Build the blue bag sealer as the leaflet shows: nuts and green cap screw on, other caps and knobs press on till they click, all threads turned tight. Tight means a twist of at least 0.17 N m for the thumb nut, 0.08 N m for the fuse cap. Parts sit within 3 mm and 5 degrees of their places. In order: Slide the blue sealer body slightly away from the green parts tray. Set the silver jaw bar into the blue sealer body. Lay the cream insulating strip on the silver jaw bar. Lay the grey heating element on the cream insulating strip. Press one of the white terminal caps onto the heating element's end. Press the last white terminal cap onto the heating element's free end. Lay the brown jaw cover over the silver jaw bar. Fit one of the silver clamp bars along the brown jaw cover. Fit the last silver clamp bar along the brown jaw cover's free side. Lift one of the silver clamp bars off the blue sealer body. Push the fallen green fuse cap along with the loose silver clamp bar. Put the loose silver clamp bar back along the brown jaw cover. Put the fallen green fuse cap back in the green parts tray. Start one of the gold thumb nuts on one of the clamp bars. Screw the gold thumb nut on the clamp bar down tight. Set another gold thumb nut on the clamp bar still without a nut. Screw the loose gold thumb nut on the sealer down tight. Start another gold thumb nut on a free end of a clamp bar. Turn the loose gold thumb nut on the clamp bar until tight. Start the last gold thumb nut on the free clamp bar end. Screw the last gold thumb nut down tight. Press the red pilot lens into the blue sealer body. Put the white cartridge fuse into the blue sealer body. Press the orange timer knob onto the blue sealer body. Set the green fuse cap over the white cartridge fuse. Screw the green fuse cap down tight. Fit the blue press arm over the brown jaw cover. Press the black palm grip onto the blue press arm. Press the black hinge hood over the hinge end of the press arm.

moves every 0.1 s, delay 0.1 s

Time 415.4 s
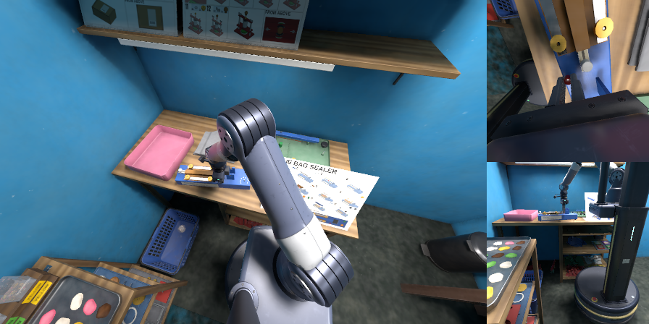C556 R474687348500600500509500600014e502558311 E514556

hold
hold
hold
R501502499
R501504499
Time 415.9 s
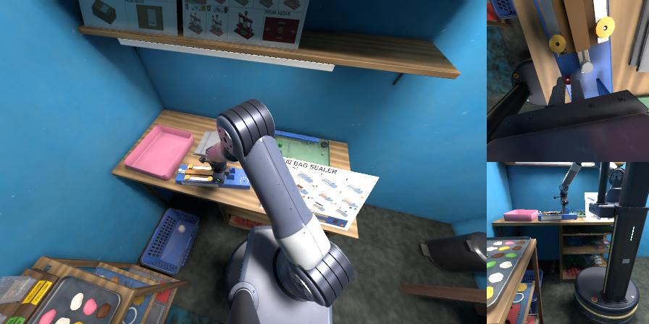C556 R474688348500600500509500600014e501558311 E514556

R501506499
R501508499
R501512499
R501516499
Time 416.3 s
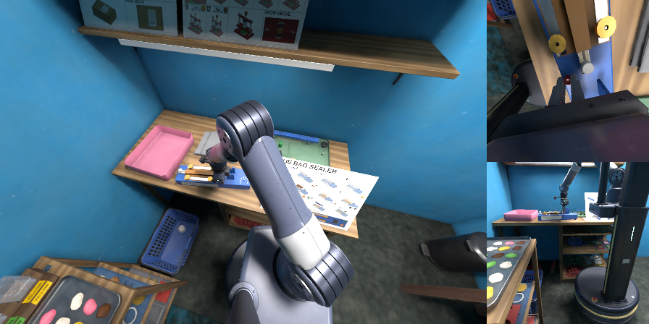C556 R474689349500600500509500600014e501559312 E514556

hold
R501515499
hold
hold
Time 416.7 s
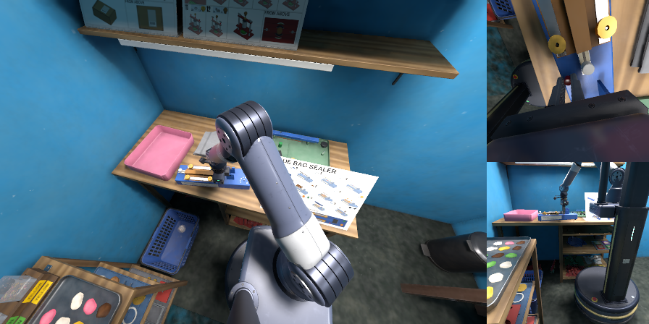C556 R474690349500600501509499600014e500560313 E514556

hold
R501507499
R501502499
R501500499
R501498499
